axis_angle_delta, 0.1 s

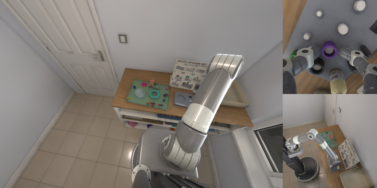R 536 -362 912, 3 1 -100, 93 36 3, 36, tips 0 -31 176, 30 123 158, 0 28 178, -30 122 159. Base. Camera 11 166 1724, 56 7 -83, 13 -99 0

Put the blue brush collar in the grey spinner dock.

position: 0.0 0.0 0.3; rotation: 0.49 0.00 -0.87 0.1; gripper: 3.6; thumb: 0.0 0.1 0.0; index: 0.0 0.1 -0.1; middle: 0.0 0.0 0.0; ring: 0.0 0.3 -0.3
